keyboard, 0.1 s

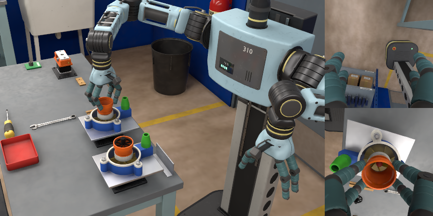R -177 685 1094, 1 100 0, -73 0 -68, 42, tips 19 -29 131, 19 30 131, -19 30 131, -19 -29 131. L 281 637 691, 0 100 0, -64 0 77, 112, tips 19 66 131, 19 -66 131, -19 -66 131, -19 66 131. Base. Camera 1682, 2 54 84, 100 -3 0

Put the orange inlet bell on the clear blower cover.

R> f2 x14
